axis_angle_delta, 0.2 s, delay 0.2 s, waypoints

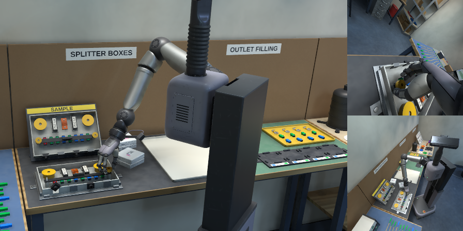R 370 -3 54, 0 0 -100, 17 99 0, 32, tips 13 17 104, 20 61 105, 5 62 106, -8 34 55. Base. Camera -512 1246 857, 42 -83 -36, -88 -47 6

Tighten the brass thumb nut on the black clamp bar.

position: 0.3 -0.5 -0.2; rotation: 0.00 -0.01 1.00 40.4; gripper: 2.0; thumb: 0.0 0.6 0.0; index: 0.0 -0.7 0.0; middle: 0.0 -0.8 0.0; ring: 0.0 0.0 -0.1
base: 0.0 0.0 0.0
